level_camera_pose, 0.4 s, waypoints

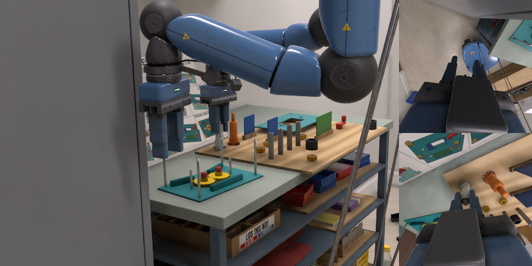R 42 378 1558, 0 100 0, 75 0 66, 21. L -67 277 1004, 0 100 0, 52 0 86, 39. Base. Camera 451, -1 24 97, 100 4 0
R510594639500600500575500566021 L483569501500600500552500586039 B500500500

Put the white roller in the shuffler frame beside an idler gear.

R508585630500600500575500567016
